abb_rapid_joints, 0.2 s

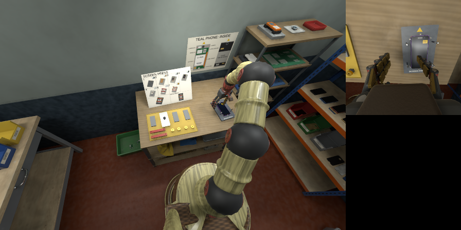R joints 24 40 23 74 0 42 -35, 651 -276 101, 0 0 -100, 19 -98 0, 84. Torso joints 288. Base. Camera 48 179 967, 53 -6 -84, -11 -99 0
MoveAbsJ [24.0,39.6,23.4,74.0,-0.1,42.4,-35.1], vmax, fine, tool0;
g_MoveTo 84.1;
Set_torso [288.5];
Set_base [0.0,0.0,0.0];

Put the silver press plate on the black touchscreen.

MoveAbsJ [19.7,36.3,25.3,77.9,0.4,40.1,-30.9], vmax, fine, tool0;
Set_base [0.2,-0.1,0.0];
